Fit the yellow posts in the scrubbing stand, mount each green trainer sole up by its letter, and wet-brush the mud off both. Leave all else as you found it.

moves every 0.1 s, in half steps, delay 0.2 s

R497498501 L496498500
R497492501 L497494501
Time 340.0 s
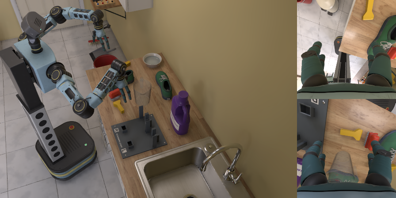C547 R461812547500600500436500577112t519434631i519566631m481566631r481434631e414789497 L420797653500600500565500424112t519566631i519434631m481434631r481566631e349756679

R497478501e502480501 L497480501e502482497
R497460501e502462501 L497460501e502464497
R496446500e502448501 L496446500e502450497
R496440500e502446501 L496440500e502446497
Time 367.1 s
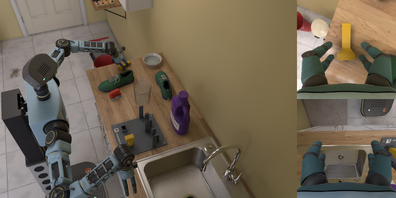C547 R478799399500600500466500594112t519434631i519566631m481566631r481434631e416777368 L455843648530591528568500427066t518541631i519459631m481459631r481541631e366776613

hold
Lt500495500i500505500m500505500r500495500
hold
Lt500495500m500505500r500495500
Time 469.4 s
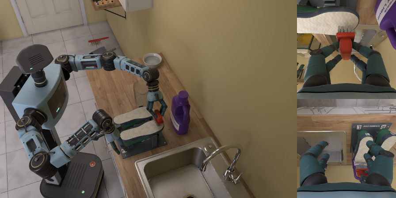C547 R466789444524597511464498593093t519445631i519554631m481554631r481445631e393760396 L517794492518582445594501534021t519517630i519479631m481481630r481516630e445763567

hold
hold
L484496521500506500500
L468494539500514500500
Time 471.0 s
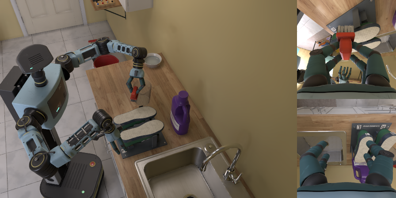C547 R466789444524597511464498593093t519445631i519554631m481554631r481445631e393760396 L480793540484582445596501473021t519517630i519479631m481481630r481516630e428770616

L409564614501562503500e442512550
L412574609502562501500
L417586600502562501500
L422594591502560501500
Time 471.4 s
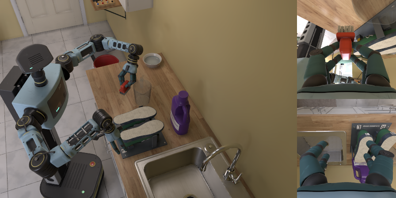C547 R466789445524597511464498593093t519445631i519554631m481554631r481445631e393760396 L467801557468582452584501446021t519517630i519479631m481481630r481516630e420772623

L432600570501550503500
L445600547501538503500
L461590524500522500500
L473580507500512500500
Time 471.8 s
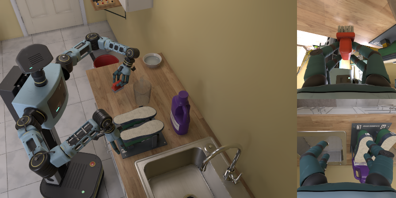C547 R466789445524597511464498593093t519445631i519554631m481554631r481445631e393760396 L453818574453582467560501420021t519517630i519479631m481481630r481516630e411775630

L486564501
L492554498
L497544498
L498536499
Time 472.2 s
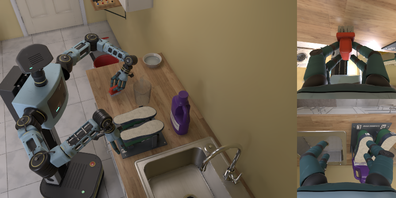C547 R466789445524597511465498593093t519445631i519554631m481554631r481445631e393760396 L449831576451582470554502416021t519517630i519479631m481481630r481516630e410778630

L497524501
hold
hold
hold
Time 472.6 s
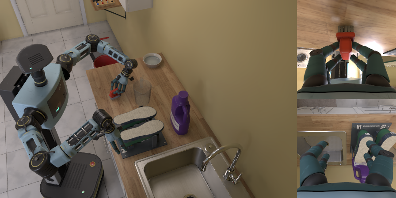C547 R466789445524597511464498593093t519445631i519554631m481554631r481445631e393760396 L449837576451582470554501416021t519517630i519480631m481481630r481516630e410779630

hold
L500500500500500500500
hold
hold
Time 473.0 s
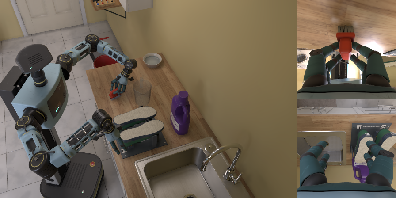C547 R466789444524597511465498593093t519445631i519554631m481554631r481445631e393760396 L449837576451582470554501416021t519517630i519480631m481481630r481516630e410779630

hold
Lt500478490i500535482m500533482r500468482
L496500500t500490497i500516495m500515495r500486495
Lt500501500i500499500m500499500r500501500
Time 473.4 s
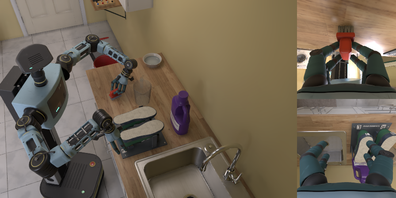C547 R466789444524597511464498593093t519445631i519554631m481554631r481445631e393760396 L449837576451582470554501416021t519517630i519480631m481481630r481516630e410779630

Lt500503500i500497500m500497500r500503500
Lt500505500i500495500m500496500r500505500
Lt500512501i500489500m500490500r500513500
Lt500514501i500487500
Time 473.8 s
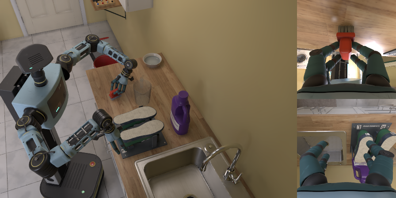C547 R466789445524597511464498593093t519445631i519554631m481554631r481445631e393760396 L449837576451582470554501416025t519519630i519478631m481478631r481519631e410779630

Lt500510501i500491500
Lt500503500i500498500m500497500
Li500502500r500501500
hold
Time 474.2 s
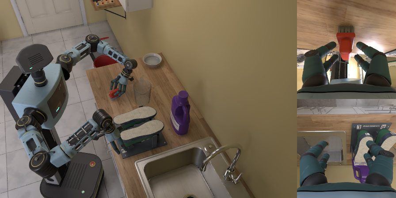C547 R466789445524597511465498593093t519445631i519554631m481554631r481445631e393760396 L449837576451582470554501416048t519532631i519467631m481470631r481530631e410779630

hold
hold
hold
L499498497
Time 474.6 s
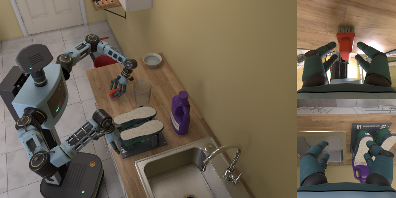C547 R466789445524597511465498593093t519445631i519554631m481554631r481445631e393760396 L449837576451582470554501416047t519532631i519469631m481469631r481531631e410779630

hold
hold
hold
L500480500
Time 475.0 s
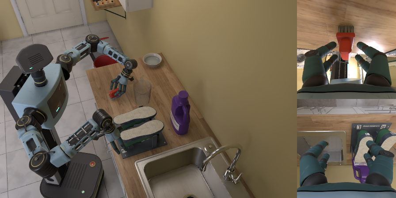C547 R466789445524597511465498593093t519445631i519554631m481554631r481445631e393760396 L449837576451582470554501416047t519532631i519469631m481469631r481531631e410779630

L502456501t500506500i500494500m500493500r500507500
L509422505t500510500i500490500m500490500r500510500
L516394509
L525376517
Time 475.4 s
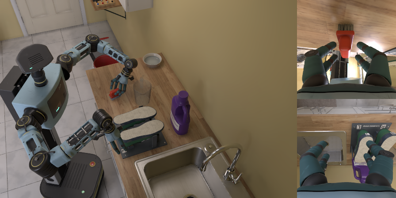C547 R466789445524597511465498593093t519445631i519554631m481554631r481445631e393760396 L449833576451582470554501416052t519534631i519466631m481466631r481534631e410778630

L532372521
L532390521
L526414515
L516448509
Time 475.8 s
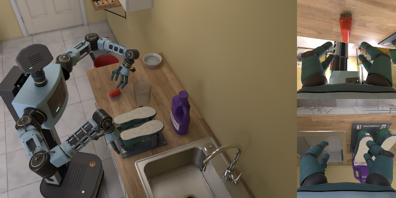C547 R466789445524597511465498593093t519445631i519554631m481554631r481445631e393760396 L454813579452582470554501416066t519541631i519459631m481460631r481541631e412775629

L505474503
L499490502
hold
hold
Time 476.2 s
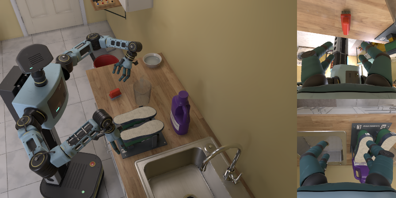C547 R466789445524597511465498593093t519445631i519554631m481554631r481445631e393760396 L457805580451582470554501416066t519541631i519459631m481460631r481541631e414774627

hold
hold
hold
hold
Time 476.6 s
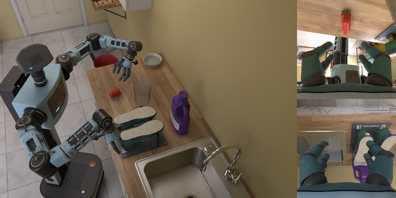C547 R466789445524597511465498593093t519445631i519554631m481554631r481445631e393760396 L457805580451582470554501416066t519541631i519459631m481460631r481541631e415774627

hold
hold
hold
hold
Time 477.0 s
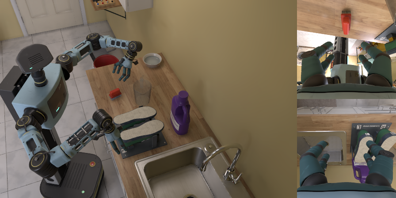C547 R466789445524597511465498593093t519445631i519554631m481554631r481445631e393760396 L457805580451582470554501416066t519541631i519459631m481460631r481541631e415774627

hold
hold
hold
hold
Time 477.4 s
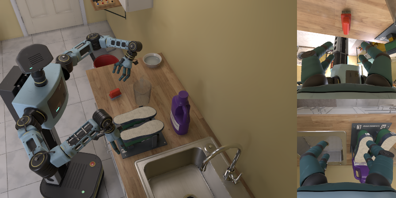C547 R466789445524597511465498593093t519445631i519554631m481554631r481445631e393760396 L457805580451582470554501416066t519541631i519459631m481460631r481541631e415774627

hold
hold
hold
hold
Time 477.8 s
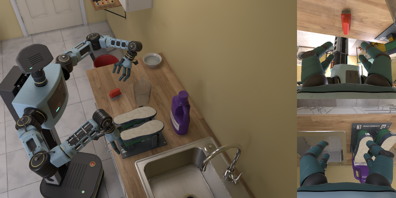C547 R466789445524597511465498593093t519445631i519554631m481554631r481445631e393760396 L457805580451582470554501416066t519541631i519459631m481460631r481541631e415774627

done
